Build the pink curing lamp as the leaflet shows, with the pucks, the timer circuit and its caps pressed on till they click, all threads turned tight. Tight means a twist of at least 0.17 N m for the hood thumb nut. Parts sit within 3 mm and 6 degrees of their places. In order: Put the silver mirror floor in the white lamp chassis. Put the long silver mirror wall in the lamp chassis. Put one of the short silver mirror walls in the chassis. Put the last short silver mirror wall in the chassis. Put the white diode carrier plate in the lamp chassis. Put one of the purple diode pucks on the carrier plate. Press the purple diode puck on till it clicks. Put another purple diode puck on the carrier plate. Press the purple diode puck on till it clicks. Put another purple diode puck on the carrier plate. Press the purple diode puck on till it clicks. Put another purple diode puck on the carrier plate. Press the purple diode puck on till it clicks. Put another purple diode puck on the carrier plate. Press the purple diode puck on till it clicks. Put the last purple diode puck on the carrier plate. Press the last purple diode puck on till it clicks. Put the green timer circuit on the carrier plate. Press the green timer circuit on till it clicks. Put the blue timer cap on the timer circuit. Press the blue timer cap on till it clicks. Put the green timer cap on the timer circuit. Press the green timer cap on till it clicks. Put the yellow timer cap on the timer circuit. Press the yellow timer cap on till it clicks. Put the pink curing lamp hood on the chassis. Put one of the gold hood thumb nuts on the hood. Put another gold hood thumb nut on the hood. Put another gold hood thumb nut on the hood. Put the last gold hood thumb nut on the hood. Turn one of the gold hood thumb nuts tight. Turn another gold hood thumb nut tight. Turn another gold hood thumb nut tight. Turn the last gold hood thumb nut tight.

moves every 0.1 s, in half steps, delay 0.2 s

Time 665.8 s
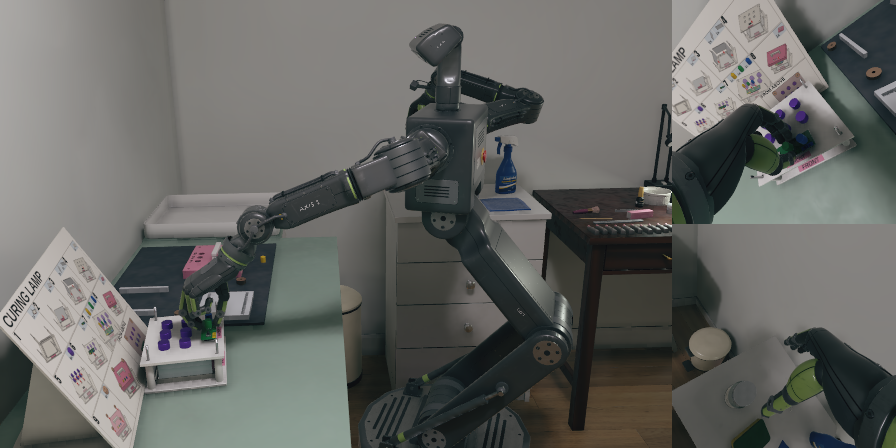C518 R572599817500600500452500588096t515488623i521606624m504606625r487607622l472604602e650572766 L434640533500600501599500517014t515468624i524437625m506440625r490460566l478461560e529566542

Lt500501500i500504500m500505500
Li500505500m500505500
Li500504500m500500499
Li500505500m500499499
Li500505500
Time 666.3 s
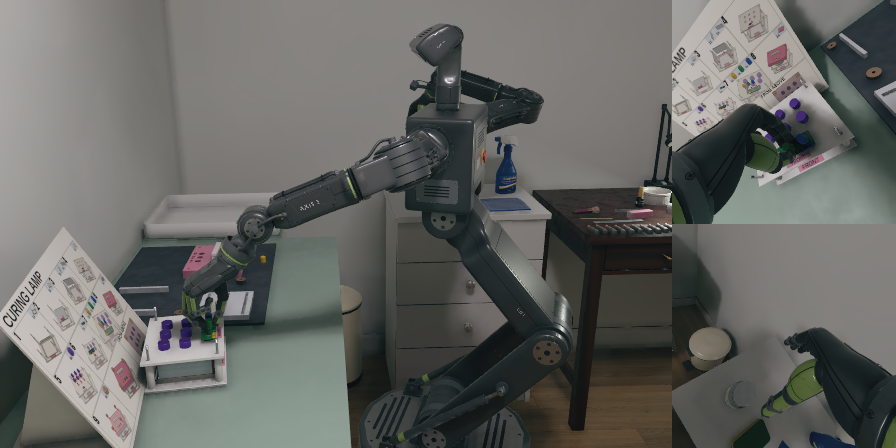C518 R571599818500600500452500588096t515488623i521606624m504606625r487607622l472604602e650572766 L434640533500600501599500517010t515469625i524443625m506445626r490460566l478461560e529566542

Li500505500
Lt500496499i499501499m500501500
Lt500493499i499501499m500502500r500500498l501500498
Lr500500497
Lt501495499i500503499m500502499l501500497
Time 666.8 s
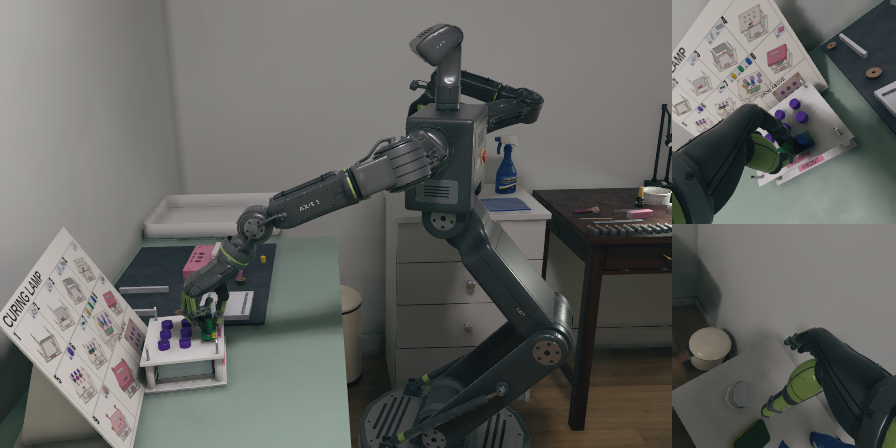C518 R572599817500600500452500588096t515488623i521606624m504606625r487607622l472604602e650572766 L434640533500600501599500517008t515467624i524445625m507444625r490460565l479461559e529566542

L498496502r500499497
L498494502m499503499l500499498
Lt500495499i499503499r500499498
Lr500499498l500499498
hold
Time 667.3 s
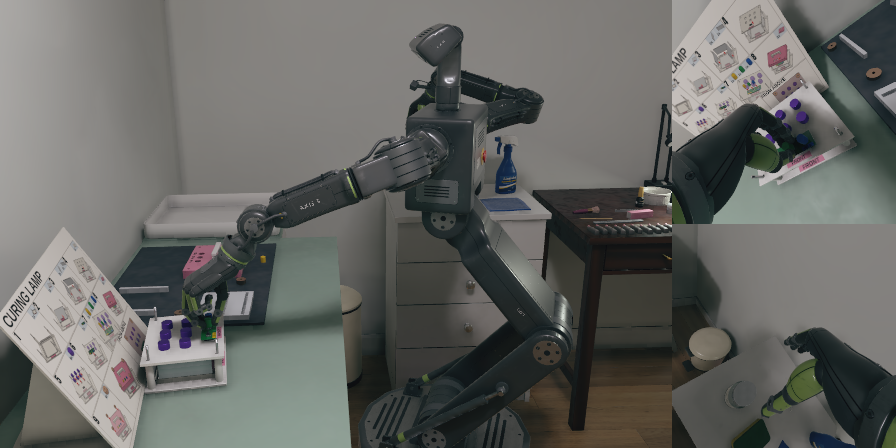C518 R572599817500600500452500588096t515488623i521606624m504606625r487607622l472604602e650572766 L434639533500600501599500517007t515467625i524446625m506444625r490459561l479460556e530565542

hold
L498502502
L498504502t500496499i499502499m500502499
Lt500499500i500501500m500501500
Lt500501500i500499500m500499500
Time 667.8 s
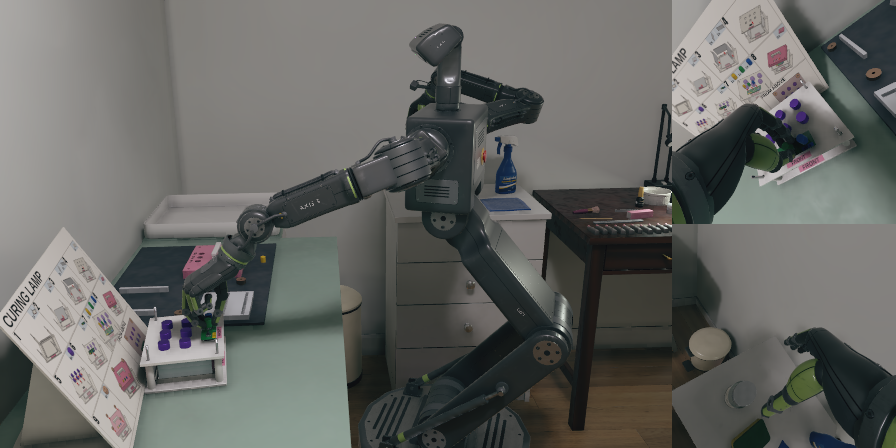C518 R572599817500600500452500588096t515488623i521606624m504606625r487607622l472604602e650572766 L434640533500600501599500517007t515467625i524446625m506444625r490458560l479460554e529566542

Lt500503500i500497500m500496500
Lt500505500i500494500m500494500
Lt500508500i500488500m500490500r500500502l500500502
Lt500504500i500491500r500502503l500501504
Lr500502503
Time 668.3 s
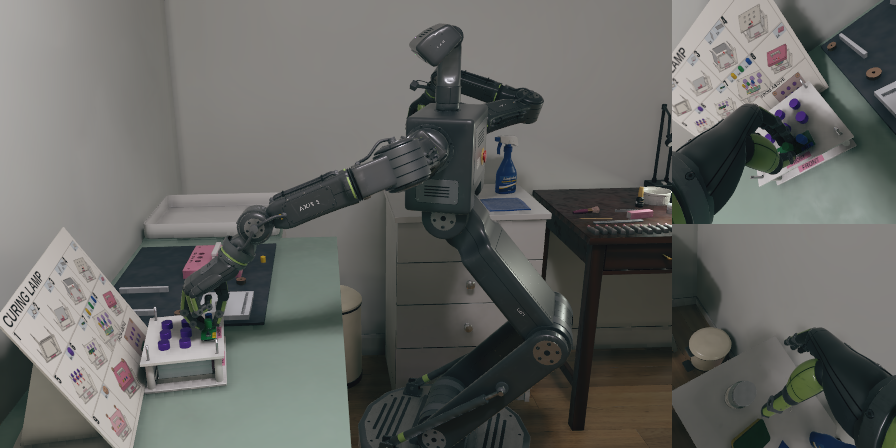C518 R572599817500600500452500588096t515488623i521606624m504606625r487607622l472604602e650572766 L434640533500600501599500517019t515472625i524439625m506438626r490458560l479460555e529566542

Lr500501503
Ll500500502
Lm501500500r500500502
L500488500r500500502
L500478500
L500476502500500498500
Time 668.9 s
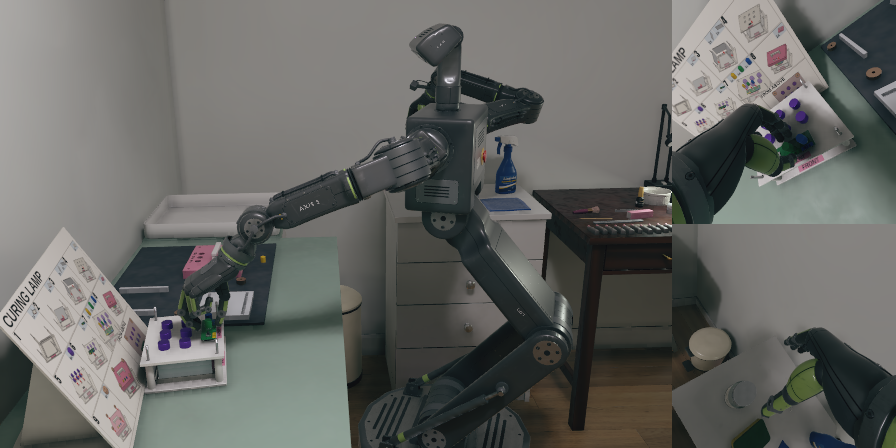C518 R572599817500600500452500588096t515488623i521606624m504606625r487607622l472604602e650572766 L434639533500600501599500517026t515474625i524434625m506433626r490460565l478461559e530565542

L502480502501502494500
L506486499501500488500
L510492497504500482500
L512496497504500478500
L512496497504500480500
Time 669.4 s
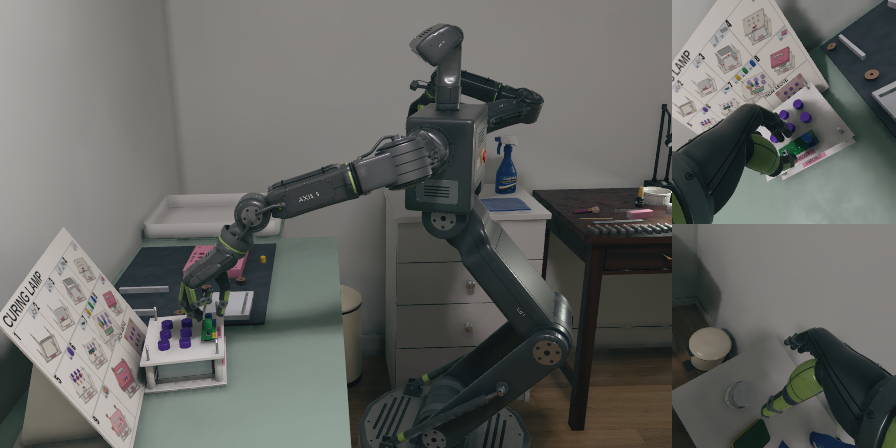C518 R572599818500600500452500588096t515488623i521606624m504606625r487607622l472604602e650572766 L437635533508600503598491516026t515474625i524434625m507433626r490460566l478461559e529565542

L510504499503500486500
L504512500501500492500
L500518500
L500526502
L502534502i500497501
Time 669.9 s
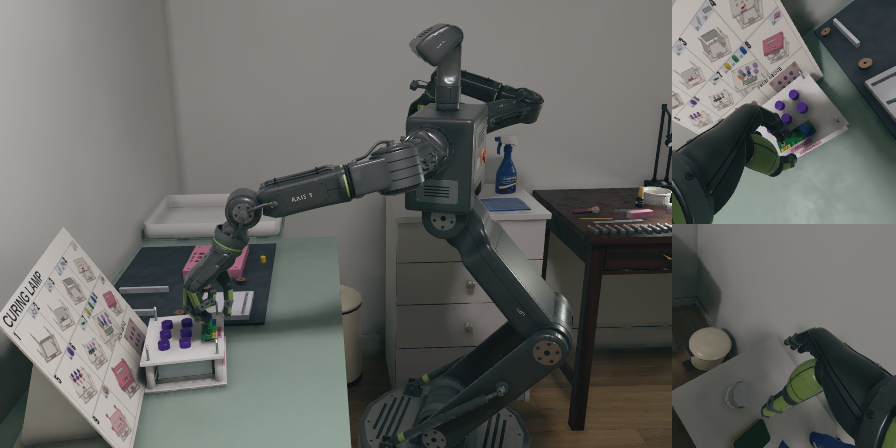C518 R572599818500600500452500588096t515488623i521606624m504606625r487607622l472604602e650572766 L439635532518598504597481516024t515474625i524436625m507433626r490460566l478461559e527568543

L502540500i500495502
L504548500i501492503
L506552501i502489504
L510552501i502485505
L510552501i503482506
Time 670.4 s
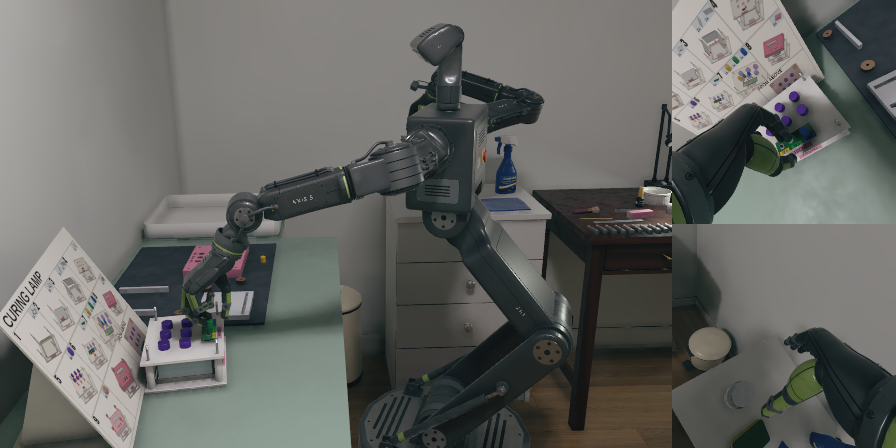C518 R572599818499600500452500588096t515488623i521606624m504606625r487607622l472604602e650572766 L437637532515599504597484517021t515474625i522443621m507433626r490460566l478461559e526569543

Li503480507
L512552501i503477507
Li504475507
L512552501i504472506
L512538501i504471506
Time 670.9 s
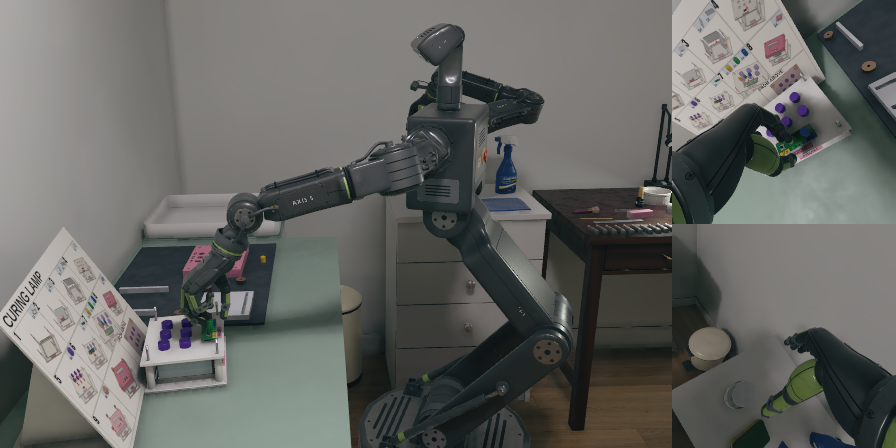C518 R572599818499600500452500588096t515488623i521606624m504606625r487607622l472604602e650572766 L437637532514599505597485517021t515474625i522443622m507433626r490460566l478461559e526569543

L512524501i504470505
L508506501i504472504
L502492500t500498500i504476503m500502500
L494494501498500500500
L490498505497500508500i500504499
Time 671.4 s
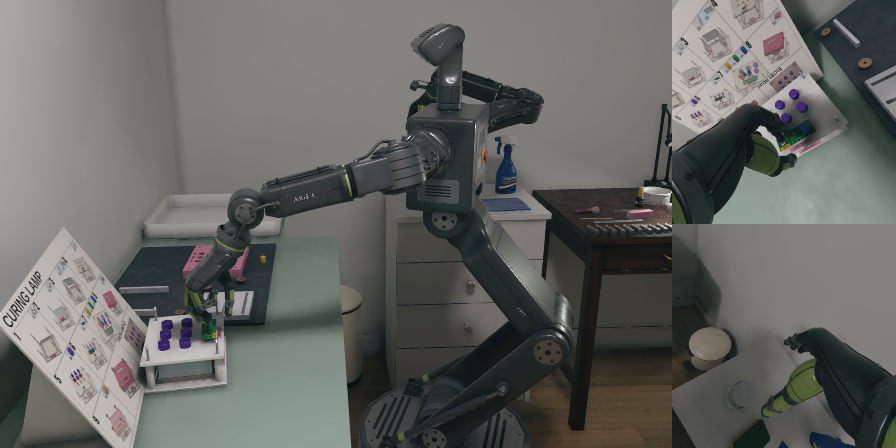C518 R572599818500600500452500588096t515488623i521606624m504606625r487607622l472604602e650572766 L439635532519598504597481516032t515473625i526419628m507433626r490460566l478461559e527568543

L489500507497500516500i497518498
L487500507496500520500i497518498
L487502507496500520500i498511498
L488504505497500516500
L490512503499500510500i500502499
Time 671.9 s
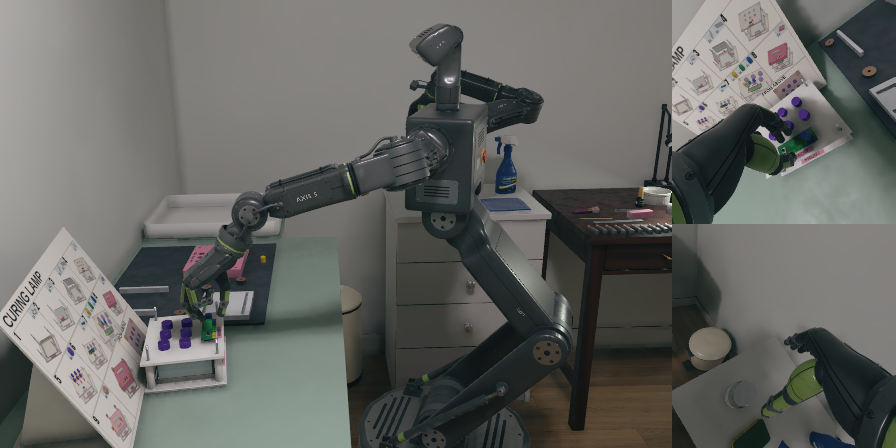C518 R572599818500600500452500588096t515488623i521606624m504606625r487607622l472604602e650572766 L436635533505600502598495517023t515472625i524433626m507435625r490460566l478461559e530565542

L494518503500500504500
L498518502
L500518502
hold
L498502502
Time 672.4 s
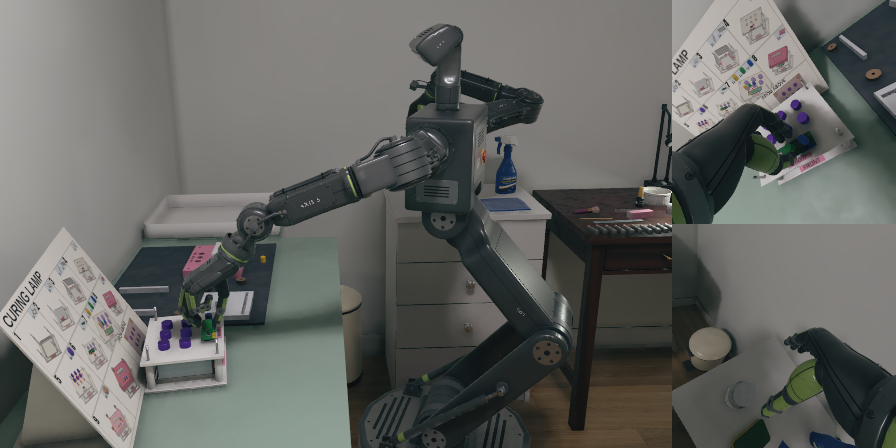C518 R571599817500600500452500588096t515488623i521606624m504606625r487607622l472604602e650572766 L435640533500600501599500517022t515472625i524435625m507435625r490460566l478461559e530565542

hold
Lt500493499i500504500m500506499
Lm500506499
Li500505500m500505500
Lt500501500i500505500m500504500
Li500505500m500504500
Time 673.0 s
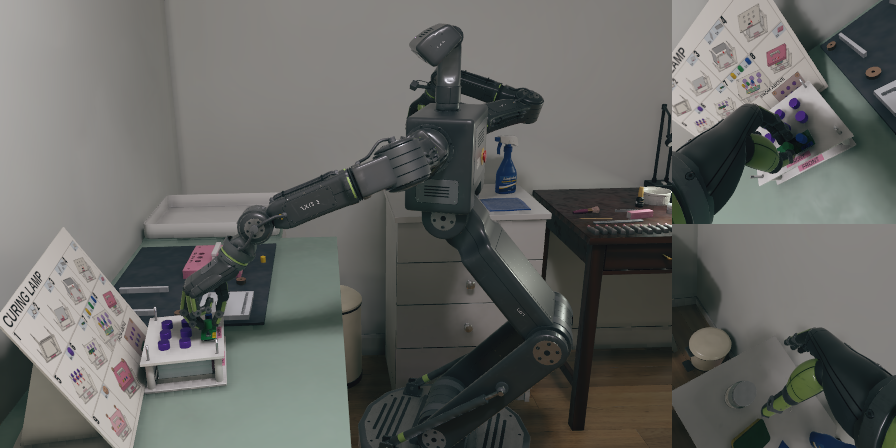C518 R572599817500600500452500588096t515488623i521606624m504606625r487607622l472604602e650572766 L435640533500600501599500517012t515467624i524439625m507440625r490460566l478461559e529565542

Li500505500m500505500
Li500505500m499500500
Li500505500
Lt500498500i500503500m500501500
Lt500494499i499502499m500504499r500499499l501500499
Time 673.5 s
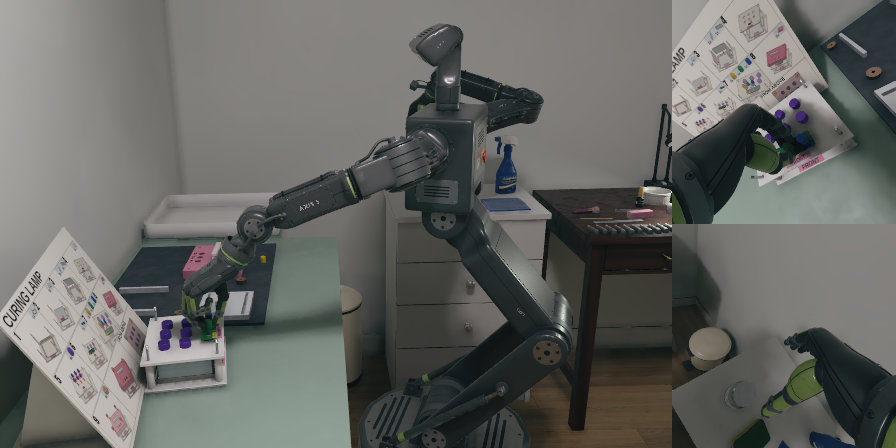C518 R571599817500600500452500588096t515488623i521606624m504606625r487607622l472604602e650572766 L434640533500600501599500517009t515468624i524446626m506443625r490460566l478461559e529565542

Lt500495499r500500497l501500498
Lt500494499i499503499m500504499
L498498500r500500497l500500497
L498496500
L498494502r500499498l500500498
Lt501494498r500499498l500499498
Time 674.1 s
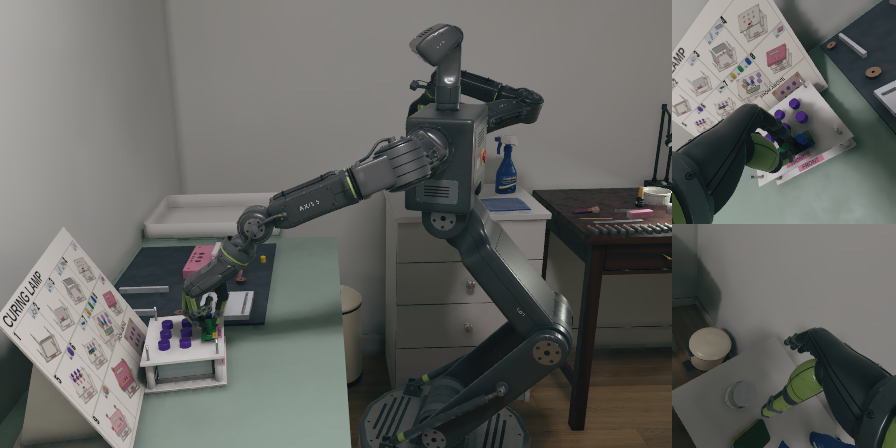C518 R572599818500600500452500588096t515488623i521606624m504606625r487607622l472604602e650572766 L434640533500600501599500517007t515467625i524446626m506445626r490460563l479460556e529565542

hold
hold
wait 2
L498500502
L498502502t500496499i499502499
L500502502t500499500i500501500m500501500
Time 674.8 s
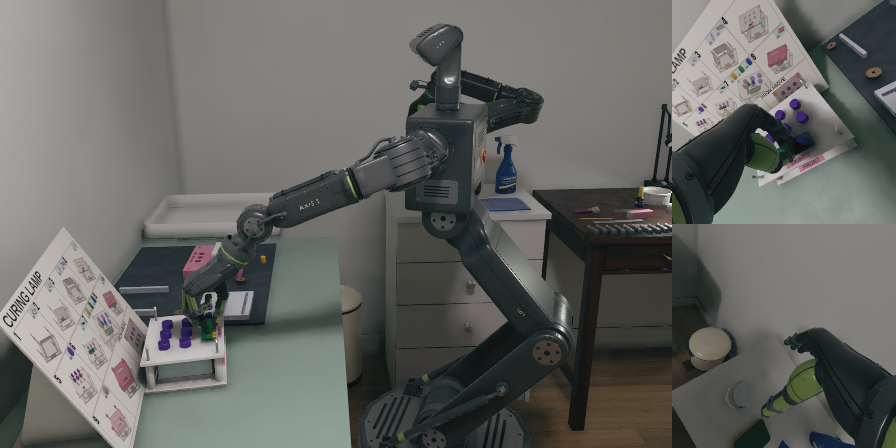C518 R572599817500600500452500588096t515488623i521606624m504606625r487607622l472604602e650572766 L434640533500600501599500517007t515467624i524446626m506445626r490459560l479459554e529565542

Lt500501500i500499500m500499500
Lt500503500i500497500m500496500
Lt500505500i500495500m500495500
Lt500508500i500485499m500487499r500500502l500500502
Lt500503500i500489500m500491500r500501503
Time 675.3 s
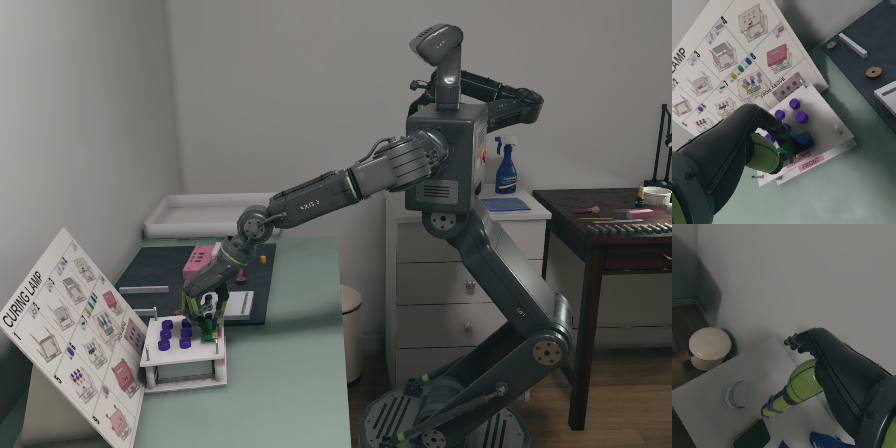C518 R572599817500600500452500588096t515488623i521606624m504606625r487607622l472604602e650572766 L434640533500600501599500517013t515470625i524443626m506441626r490459560l479459554e529565542

Lm500495500l500500503
Li500499500r500501503
hold
L498496502l500501501
L498482502r499499501l500502502
L498468502
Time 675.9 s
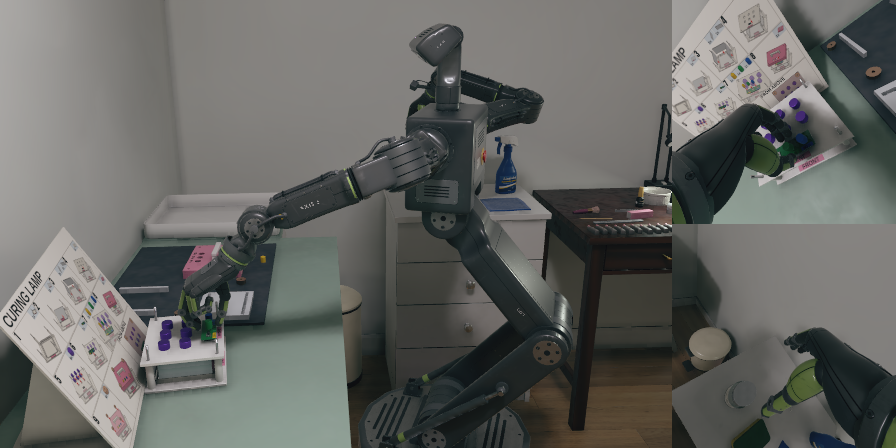C518 R572599817500600500452500588096t515488623i521606624m504606625r487607622l472604602e650572766 L434640533500600501599500517026t515473625i524433625m507433626r491460565l478460558e529565542

L498464502
L500468502r500500501
L500480502
Li500501500
hold
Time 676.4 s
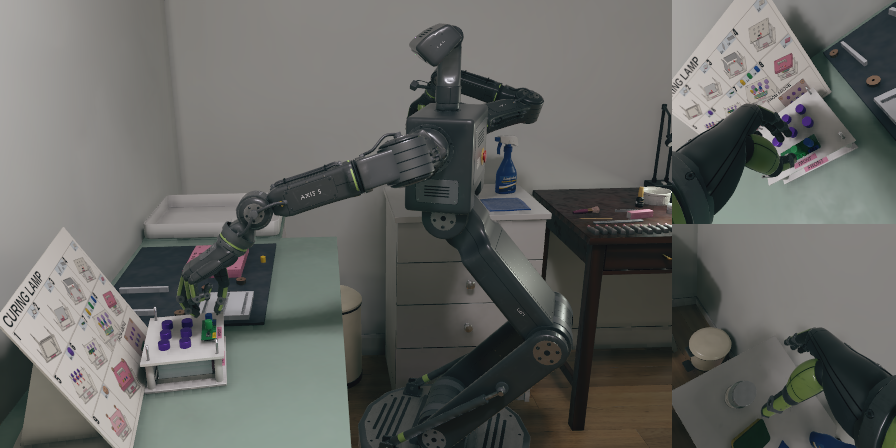C518 R572599818500600500452500588096t515488623i521606624m504606625r487607622l472604602e650572766 L435632533500600501599500517026t515473625i524433625m507433626r490460566l478461559e531563542

hold
L499500530500502500500
L503498562500504500500
L506498589500504500500
L507500605500506500500
L508498617500506500500
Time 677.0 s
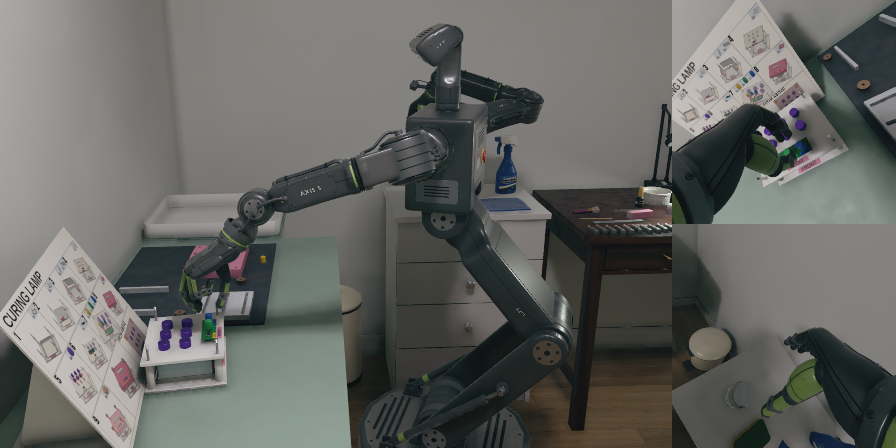C518 R572599817500600500452500588096t515488623i521606624m504606625r487607622l472604602e650572766 L435632542500600501599500515025t515473625i524434625m507433626r490460566l478461560e532561542

L509500623500506500500
L509500625500506500500
L507500623500506500500
L507500623502506500500
L507500625502508498500
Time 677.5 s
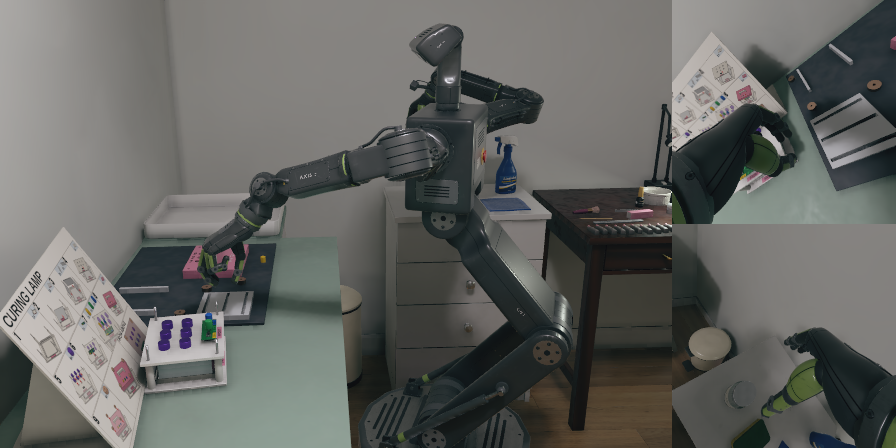C518 R572599818500600500452500588096t515488623i521606624m504606625r487607622l472604602e650572766 L439632574500600500600500509025t515473625i524434625m507433626r490460566l478461560e528564543

L507500625500508498500
L509500623500506500500
L509500623500506500500e424592538
L507500623500506500500
L507500623500508498500
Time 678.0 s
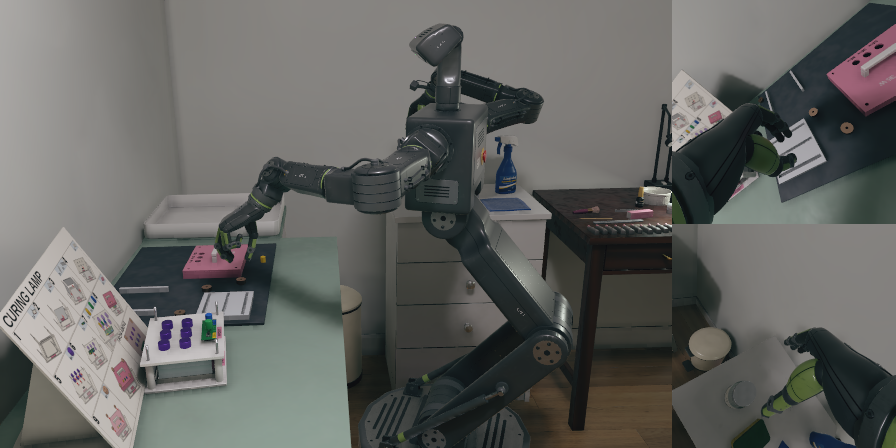C518 R572599818500600500452500588096t515488623i521606624m504606625r487607622l472604602e650572766 L442632608499600501600501503025t515473625i524434625m507433626r490460566l478461560e512585548

L511502623500508498500
L509502623500506500500
L509502623500506500500e425550602
L510506619500508500500e437536603
L509514607500506500500e452532596
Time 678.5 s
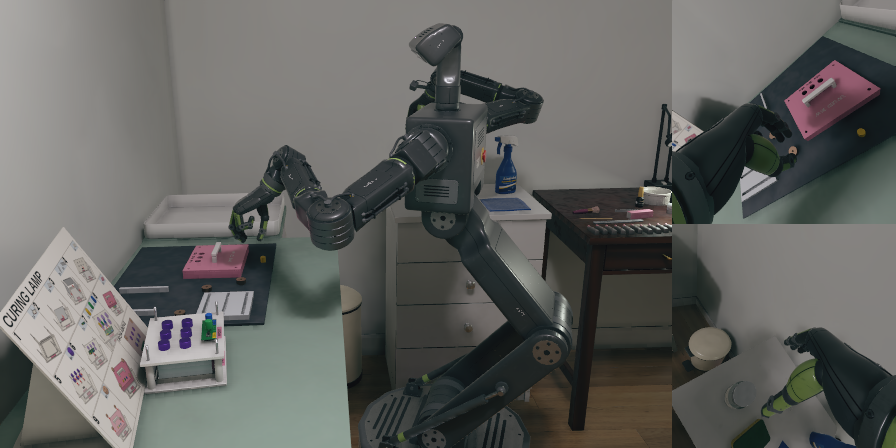C518 R571599818500600500452500588096t515488623i521606624m504606625r487607622l472604602e650572766 L445632642500600501600500497025t515473625i524434625m507433626r490460566l478461560e489605572

L507538579500504500500
L504558549
L502558520502502500500
L500546504
L498526498
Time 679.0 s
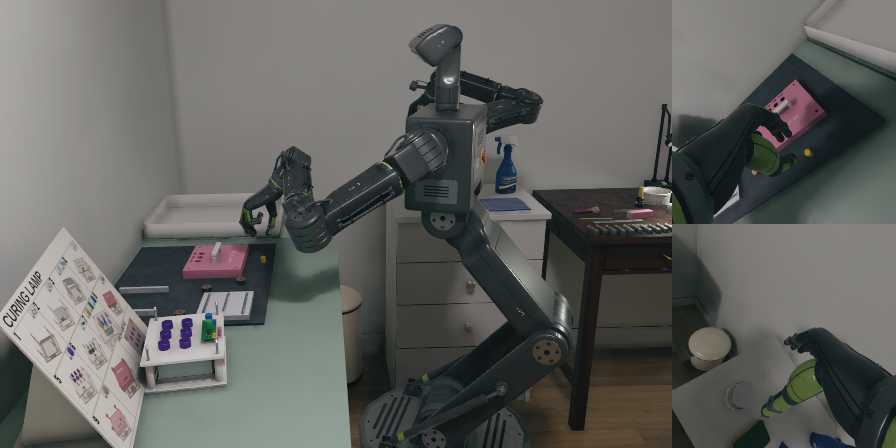C518 R571599818500600500452500588096t515488623i521606624m504606625r487607622l472604602e650572766 L447641665500600500600500493025t515473625i524434625m507433626r490460566l478461560e484614588

hold
hold
hold
hold
hold
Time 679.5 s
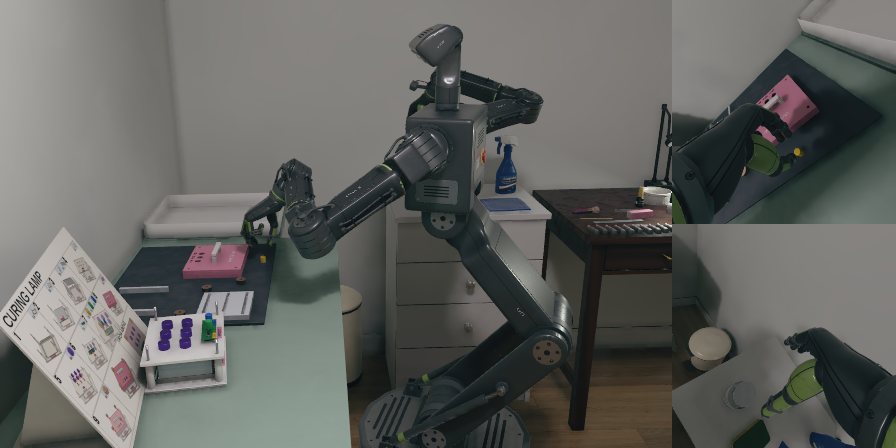C518 R571599818500600500452500588096t515488623i521606624m504606625r487607622l472604602e650572766 L447645665500600501600501492025t515473625i524434625m507433626r490460566l478461560e485615588

hold
L500500496
L501500494
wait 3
L500520496500498500500
L501540494
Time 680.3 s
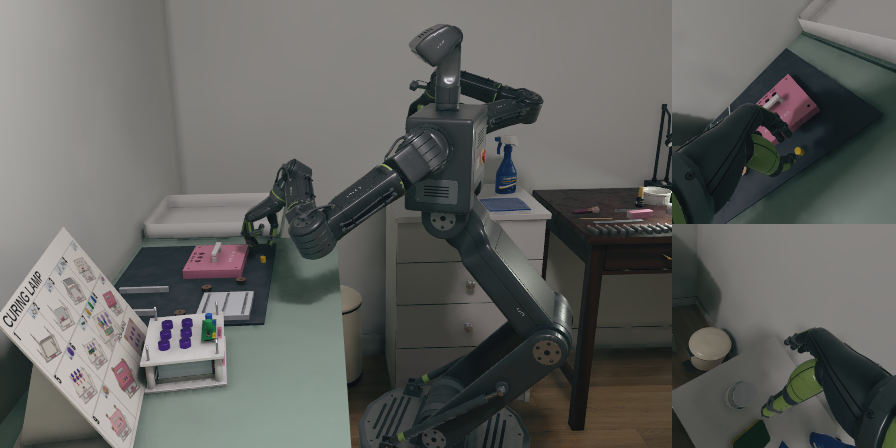C518 R571599818500600500452500588096t515488623i521606624m504606625r487607622l472604602e650572766 L447646664500600501600501492025t515473625i524434625m507433626r490460566l478461560e485615587

L500542496500498500500
L498532498
L498526498
L500522498
L500512498
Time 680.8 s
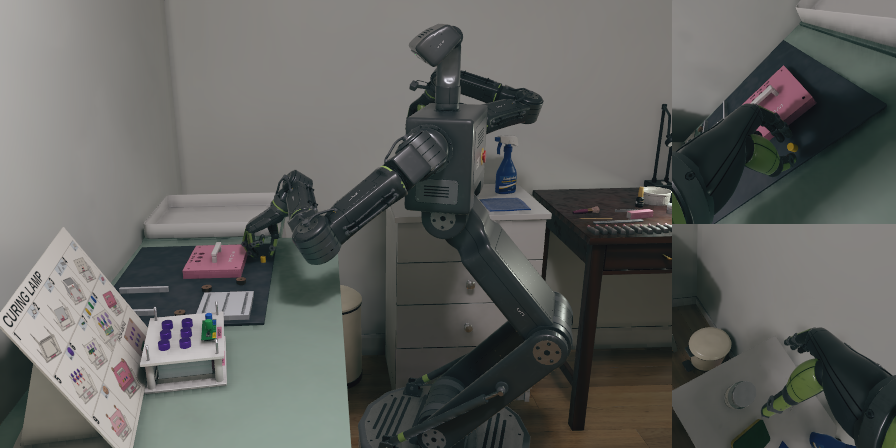C518 R571599818500600500452500588096t515488623i521606624m504606625r487607622l472604602e650572766 L447654664499600501600501494025t515473625i524434625m507433626r490460566l478461560e488619586

hold
Lt501494500i500505500m500506500
hold
Li500506500m500506500
Lt501493500i500506500m500506500
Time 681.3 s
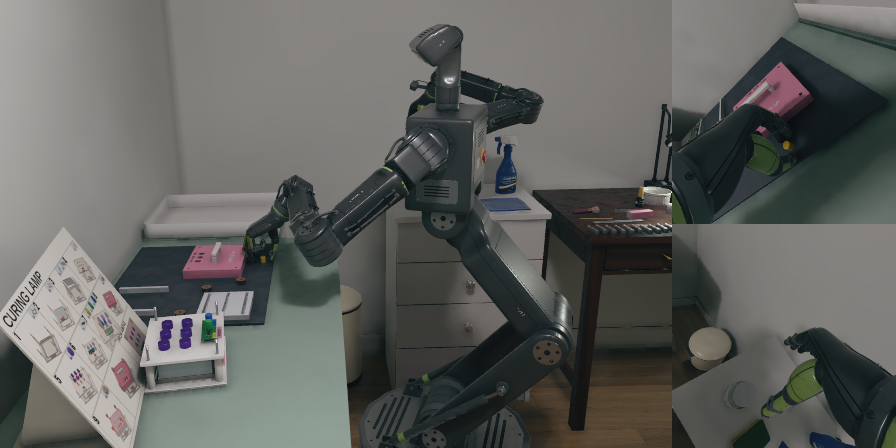C518 R572599818500600500452500588096t515488623i521606624m504606625r487607622l472604602e650572766 L448656664500600501600500494020t514472625i524437626m507437626r490460566l478461560e488619586

L496504498t500492499i500506500m500506499
Lt500491499i499506500m500506499
Lt501490499i499506500m500506500
Lt501491499i500506500m500505500
Lt501492498i500502499m500500499
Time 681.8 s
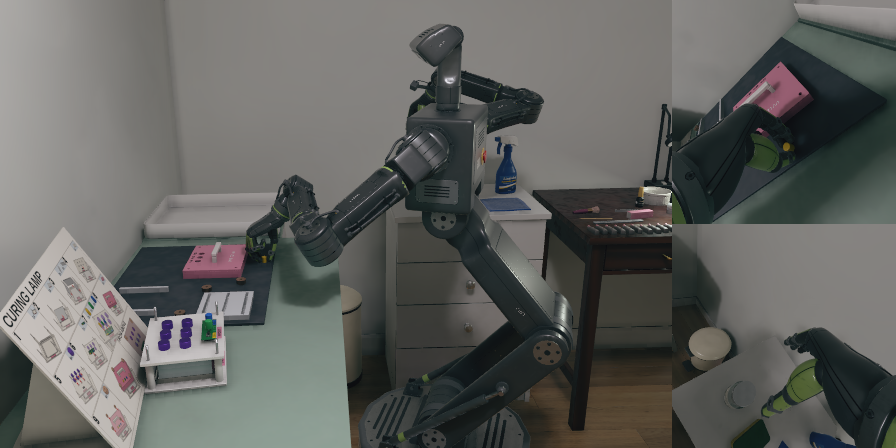C518 R572599818500600500452500588096t515488623i521606624m504606625r487607622l472604602e650572766 L448656664500600502600500494009t514469626i524445626m507446625r490460566l478461560e488619586

Lt501488496i499503498m499501498r500500498l501499498
Lt501486495i498504497m499503497r500500497l501499497
L498498498t502486496i499502498r500500497
L498490498m500503499r500500497l501500497
L498474498t502490497i499506497r500500497e490484501
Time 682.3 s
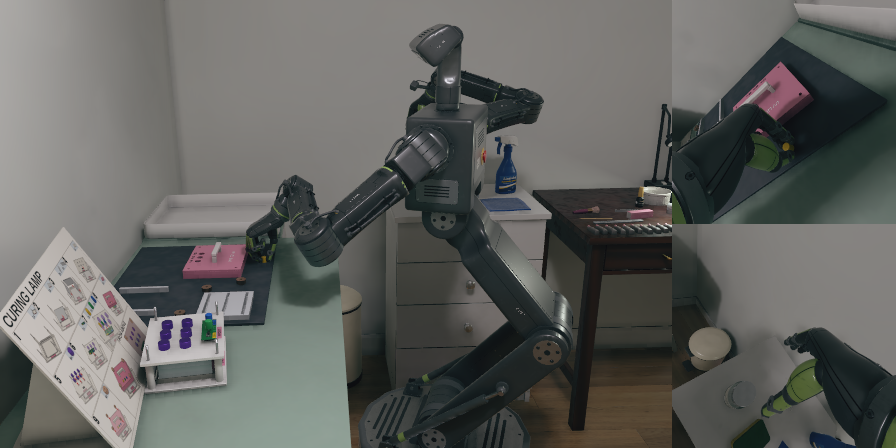C518 R572599818500600500452500588096t515488623i521606624m504606625r487607622l472604602e650572766 L447656664500600501600500494006t514466625i524446626m506446625r490460564l479460557e488619586

L498458498
L500442498m500505498r500500497l500500498
L500432500
L500430500
L500434498i498506498r500499498l500499498
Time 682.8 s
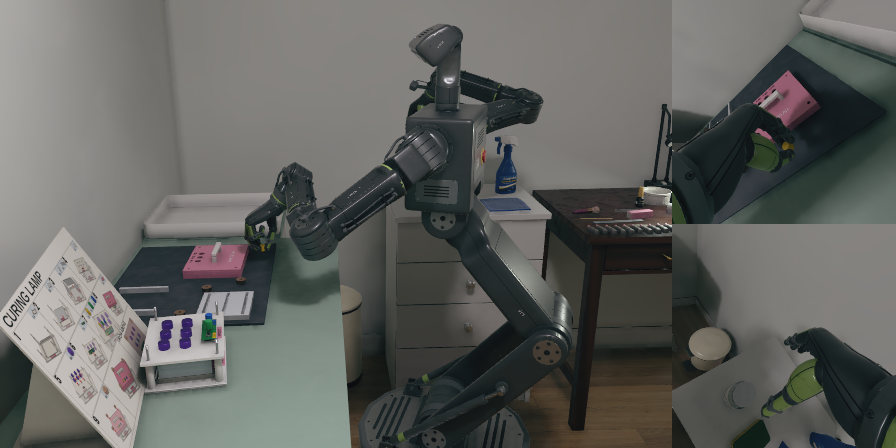C518 R571599818500600500452500588096t515488623i521606624m504606625r487607622l472604602e650572766 L447644664499600501600501494005t514466625i525446625m506446625r490460559l479460554e485614587

L498446498
L498462500
L500480500r500499498l500499499
hold
L498498498
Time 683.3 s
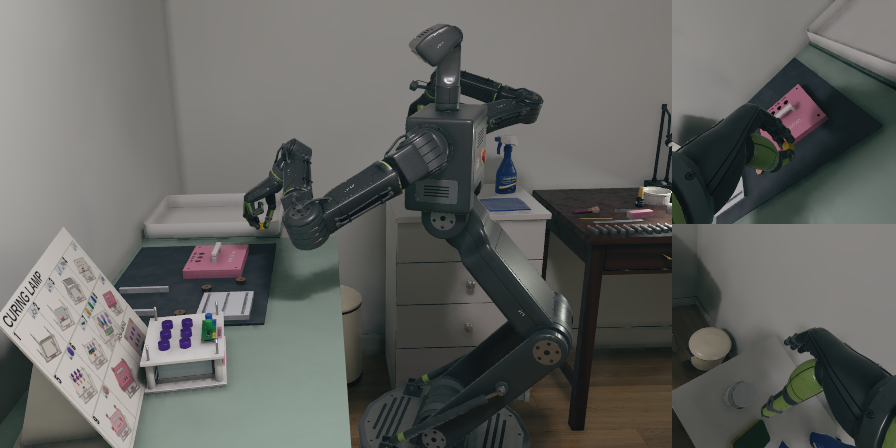C518 R571599818500600500452500588096t515488623i521606624m504606625r487607622l472604602e650572766 L447632664499600501600501494006t514466625i524445626m506446625r490459557l478459552e481610589

Lr499498499
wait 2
L497500470500498498500
L495500439500496498500
L494500411500496500500e537478417
L493498397500496500500e548466404
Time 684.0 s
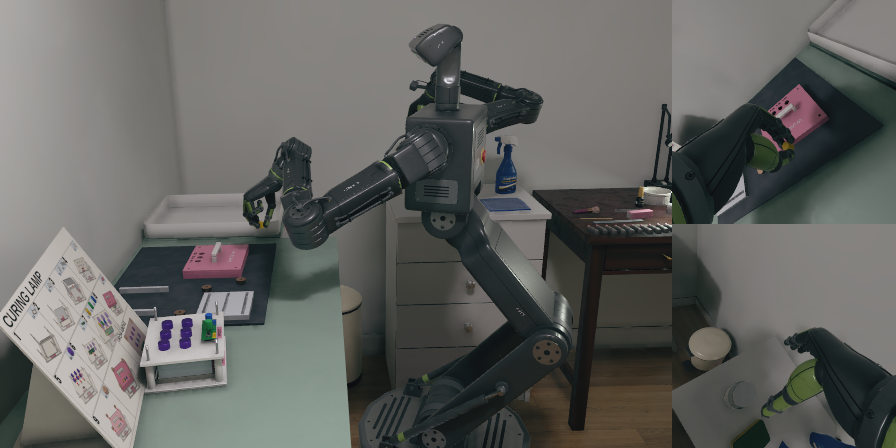C518 R571599818500600500452500588096t515488623i521606624m504606625r487607622l472604602e650572766 L447631660500600501600500495006t514466625i524445626m506446625r490457556l478459551e484609584

L492500387500494500500
L490500381500494500500
L490498379500494500500
L490498379500494500500
L490498379500494500500
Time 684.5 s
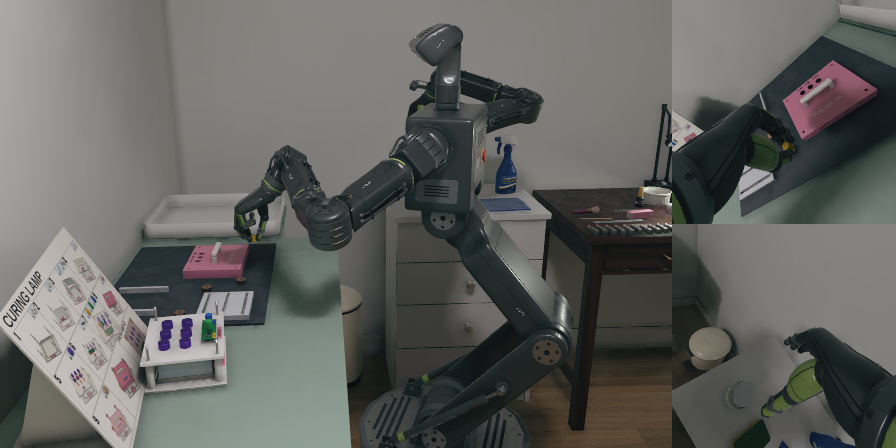C518 R571599818500600500452500588096t515488623i521606624m504606625r487607622l472604602e650572766 L444632630500600501600500500006t514466625i524445626m506446625r490457556l478459551e501596557

L490498379500494500500
L490498381500494500500
L488500381500494500500
L488500381500494500500e559424487
L488498381500494500500e551438494
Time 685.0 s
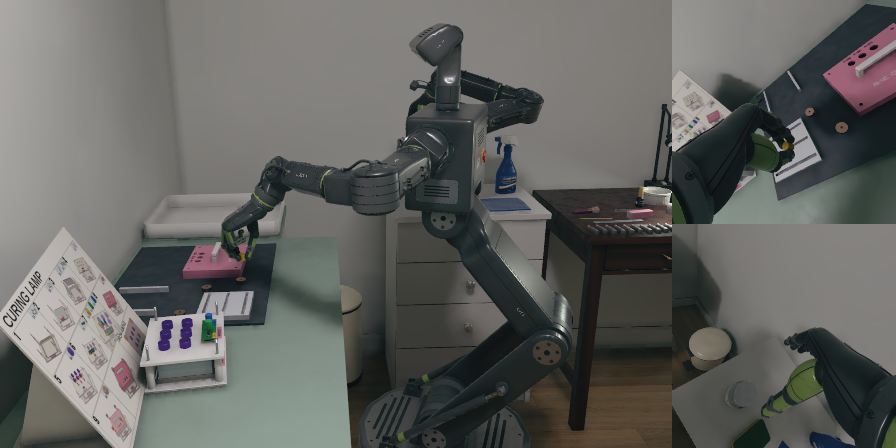C518 R572599818500600500452500588096t515488623i521606624m504606625r487607622l472604602e650572766 L442632597500600501600500505006t514466625i524445626m506446625r490457556l478459551e522570544

L490498381500494502500t503491498e540452499
L490500381500496500500
L488498381500494500500
L488500381500494500500
L490500383498494500500
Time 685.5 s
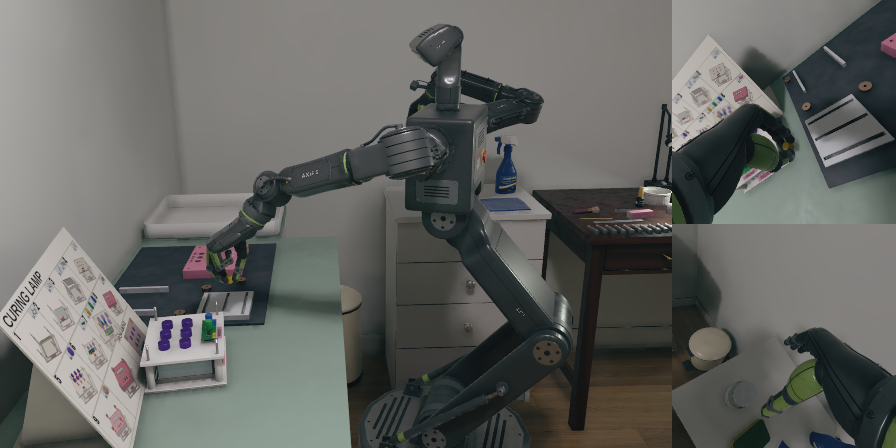C518 R572599818500600500452500588096t515488623i521606624m504606625r487607622l472604602e650572766 L439632564500600502599500510006t515467625i524445626m506446625r490457556l478459551e532558543

L490500385498494500500t500490497i498507497
L491500399500496500500
L493500415500496500500
L493504439
L495508461
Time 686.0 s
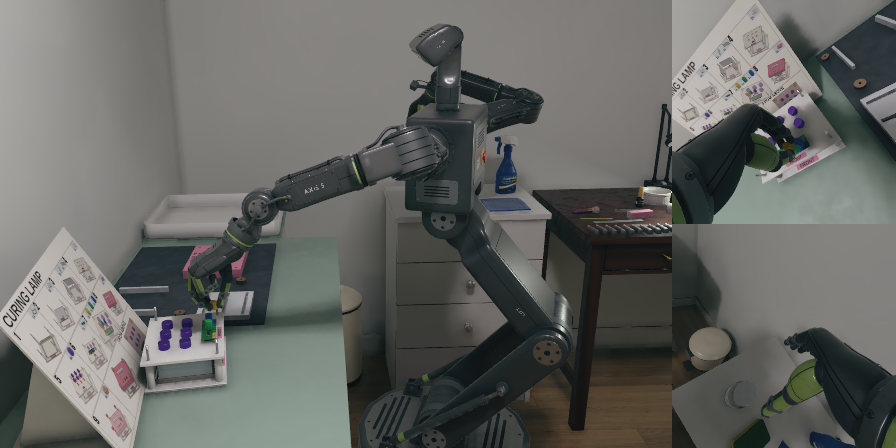C518 R572599817500600500452500588096t515488623i521606624m504606625r487607622l472604602e650572766 L436632533500600502599500515006t515467625i524446625m506446625r490457556l478459551e532562542

L497506484
L498502496
hold
hold
hold
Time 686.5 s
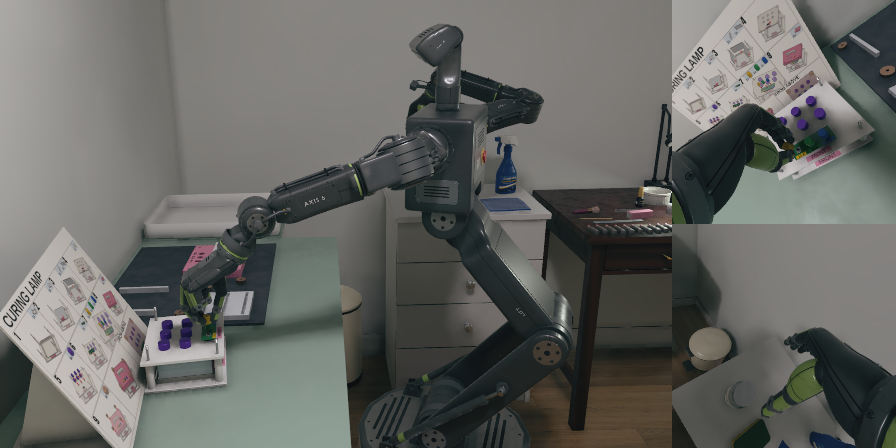C518 R571599817500600500452500588096t515488623i521606624m504606625r487607622l472604602e650572766 L435634525500600502599500516006t515467625i524446625m506446625r490457556l478459551e531565542

hold
hold
L498498504
L497498506
hold
L500498502
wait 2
